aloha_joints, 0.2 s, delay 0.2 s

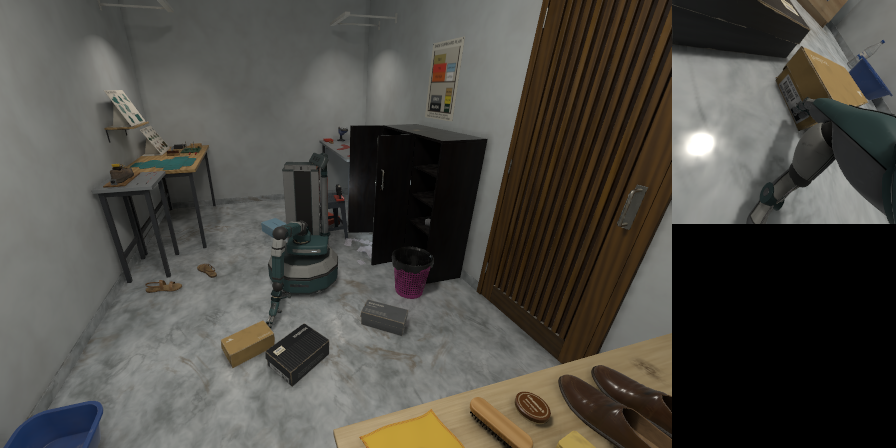R joints 15 66 106 -25 0, 562 -122 35, -5 2 -100, 96 -27 -5, 96, tips 15 -36 106, 21 130 107, 4 130 108. Torso joints 7. Base. Camera 2150 330 1460, -91 -3 -41, -3 100 0
[0.267, 1.152, 1.842, -0.445, 0.004, 1.00, 0.015, -0.036, 0.106, 0.021, 0.130, 0.107, 0.004, 0.130, 0.108, 0.007, 0.000, 0.000, 0.000]

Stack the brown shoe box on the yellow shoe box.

[0.339, 1.184, 1.706, -0.339, 0.000, 1.00, 0.015, -0.036, 0.106, 0.021, 0.130, 0.107, 0.004, 0.130, 0.109, 0.007, 0.000, 0.000, 0.000]
